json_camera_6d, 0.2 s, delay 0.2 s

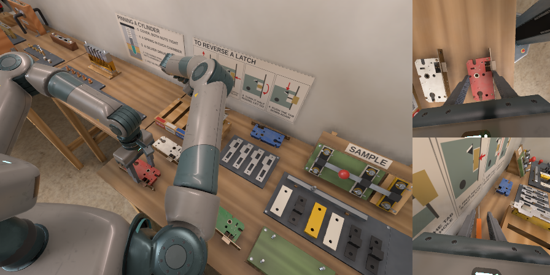R 54 -170 946, 78 51 37, -21 77 -61, 34. L -232 127 771, -2 66 75, -52 63 -57, 69. Base. Camera 1537, -1 -63 -78
{"right": {"position": [0.054, -0.170, 0.946], "rotation": [0.594, -0.396, -0.700, -0.206, 0.766, -0.609], "gripper": 0.034}, "left": {"position": [-0.232, 0.127, 0.771], "rotation": [0.853, 0.401, -0.335, -0.522, 0.632, -0.573], "gripper": 0.069}, "base": [0.000, 0.000, 0.000]}

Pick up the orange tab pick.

{"right": {"position": [0.054, -0.164, 0.955], "rotation": [0.603, -0.439, -0.666, -0.120, 0.775, -0.620], "gripper": 0.034}, "left": {"position": [-0.232, 0.127, 0.771], "rotation": [0.852, 0.402, -0.335, -0.523, 0.632, -0.572], "gripper": 0.058}, "base": [0.000, 0.000, 0.000]}
